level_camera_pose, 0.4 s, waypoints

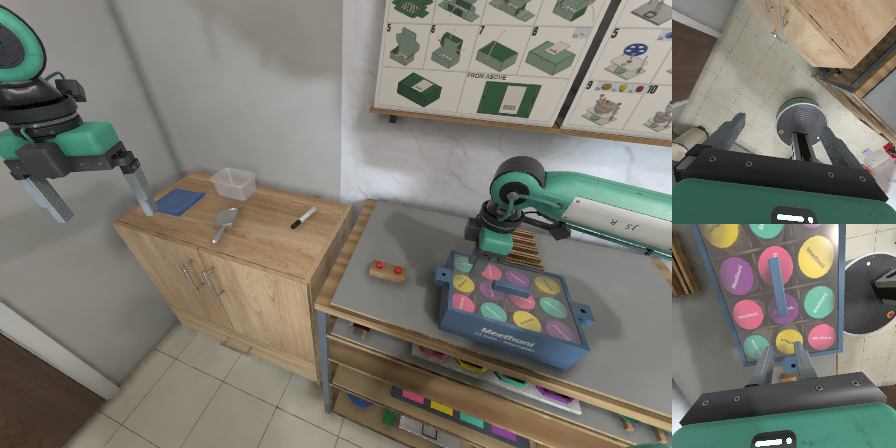R 301 436 385, 0 100 0, -35 0 -94, 30. L -342 235 319, 0 100 0, 99 0 13, 110. Base. Camera 568, 0 64 77, 100 0 0
R575609346500600500465500406030 L414559330500600500599500513110 B500500500

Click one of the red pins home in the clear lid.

R542618362500600501465501406034
